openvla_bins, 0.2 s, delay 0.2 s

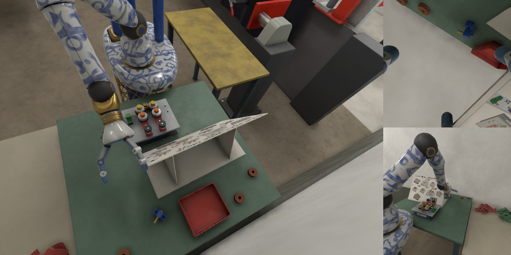R -188 127 556, 32 94 5, 88 -32 35, 130, tips 0 -73 147, 63 37 147, -63 36 146. Base. Camera 725, 12 -51 -85

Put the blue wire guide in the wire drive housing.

138 125 131 128 128 128 234 128 128 128 128 128 128 128 128 128 128 128 128
